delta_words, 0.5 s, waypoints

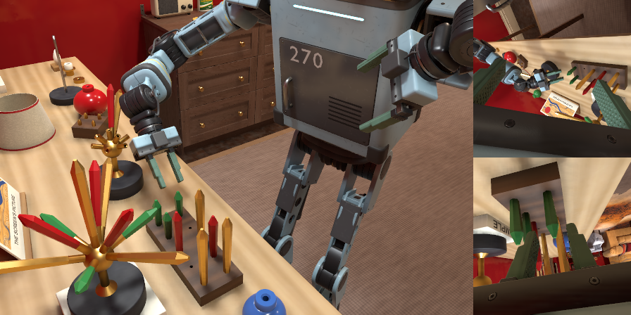R -148 581 772, 40 71 -58, 82 1 58, 36. L 236 296 649, -43 71 55, -6 59 -80, 110. Base. Camera 697, 1 55 83, 100 -2 0

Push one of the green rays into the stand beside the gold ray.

R right 27 down 50 near 40 L right 0 B500500500
